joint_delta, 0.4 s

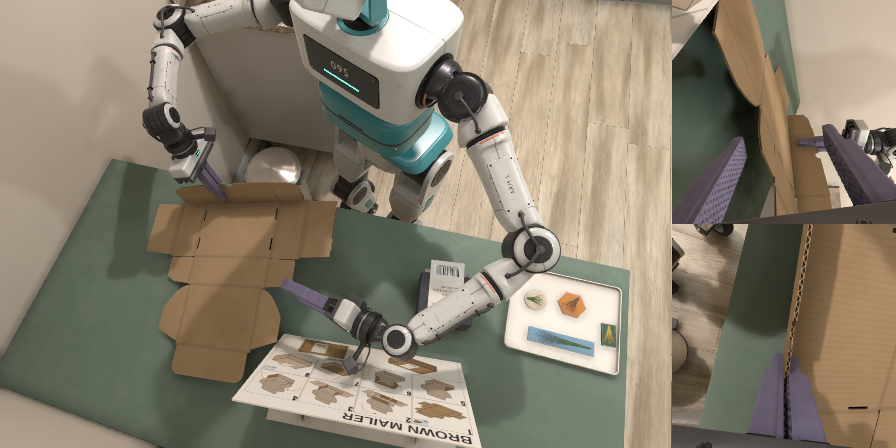R joints 76 51 -77 103 92 -79 -73, 470 -172 82, 4 31 -95, 84 51 20, 2. L joints 52 60 -64 82 152 -56 -1, 530 182 133, 22 -94 -25, 8 -24 97, 80. Torso joints 390. Base. Camera 566 469 1023, -22 -34 -91, -67 74 -11

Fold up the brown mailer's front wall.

R498502502498505502495498 L422381574465405539544500 B500500500
